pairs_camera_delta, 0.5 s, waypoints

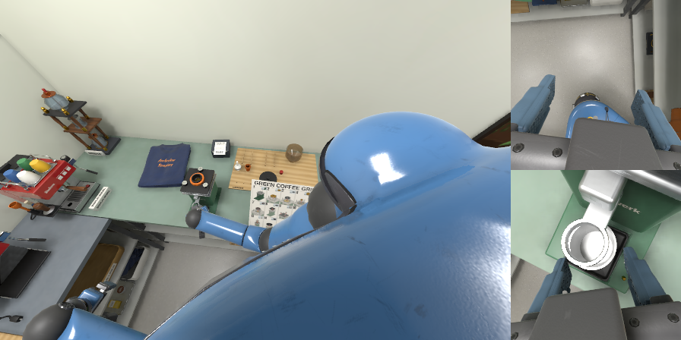R -290 224 888, -24 15 96, 88 -39 28, 65. L -518 437 560, -32 44 84, 37 -76 54, 94. Base. Head -38 55. Camera 1741, 0 -57 -82

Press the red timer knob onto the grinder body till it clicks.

R: position x=+72 y=-40 z=-32 rotation rx=-10.3 ry=+2.1 rz=-8.0 | L: position x=+0 y=+0 z=+0 | base forward=+0 left=+0 turn_left=+0.0 | head pan=+0.5 tilt=+0.1
